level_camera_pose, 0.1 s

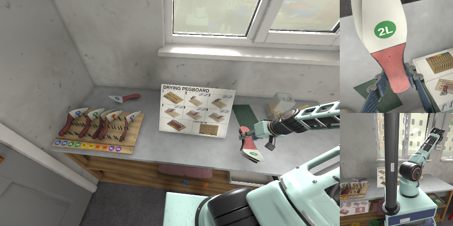R 421 659 397, -13 94 32, -99 -15 6, 46. Base. Head 6 49. Camera 763, 0 75 66, 100 0 0
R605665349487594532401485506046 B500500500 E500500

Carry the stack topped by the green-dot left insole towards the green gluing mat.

R606673349488594531401485506033 E499500
